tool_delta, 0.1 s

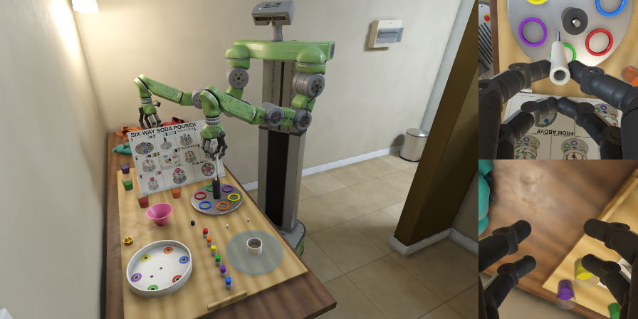R -509 527 1409, 0 100 0, 85 0 -53, 45, tips 18 -31 147, 18 30 146, -18 30 146, -18 -30 146. L -113 508 1017, 0 100 -1, -86 -1 -52, 10, tips 18 14 146, 18 -13 146, -18 -6 143, -18 6 143. Base. Camera 719, -1 46 89, 100 1 0

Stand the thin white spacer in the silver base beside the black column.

R500500500500500500501t500500500i500500500m500500500r500500500 L499499507499500500490t500487494i500517492m500510495r500490495 B500500500
